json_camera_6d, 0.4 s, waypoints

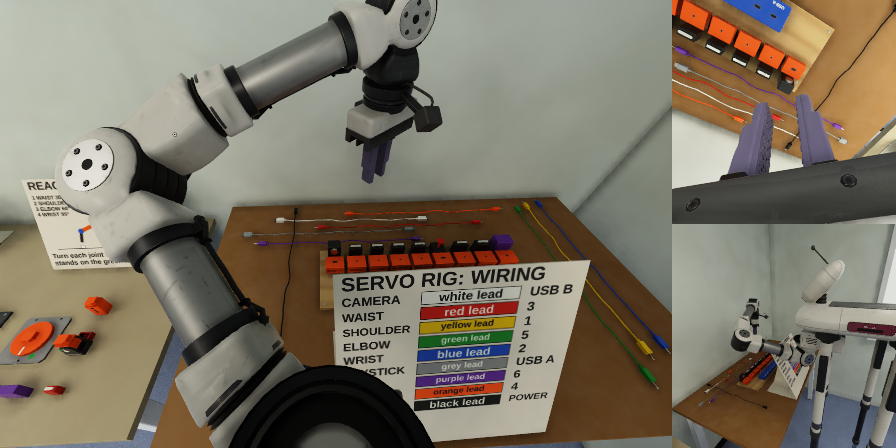R 68 -94 462, -2 67 74, -71 51 -48, 21. Base. Camera 1477, 0 -69 -72
{"arm": {"position": [0.068, -0.094, 0.462], "rotation": [0.700, 0.539, -0.468, -0.714, 0.507, -0.483], "gripper": 0.021}, "base": [0.000, 0.000, 0.000]}

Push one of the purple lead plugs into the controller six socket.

{"arm": {"position": [-0.068, -0.146, 0.513], "rotation": [0.826, 0.449, -0.341, -0.562, 0.595, -0.575], "gripper": 0.021}, "base": [0.000, 0.000, 0.000]}
